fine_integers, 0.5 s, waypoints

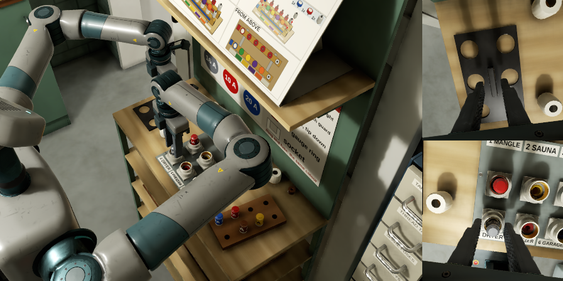R 500 121 58, 0 0 -100, -5 -100 0, 40. L 598 324 54, 1 0 -100, -6 -100 0, 30. Base. Camera 54 -696 1202, 37 52 -77, 81 -59 -1
49964,12089,5835,31372,-796,-38,4026,59848,32402,5439,31379,-953,99,2967,0,0,0

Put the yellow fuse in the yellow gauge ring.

51001,6194,9625,31376,-797,-31,4026,59839,32415,5442,31390,-955,98,2967,11,15,4
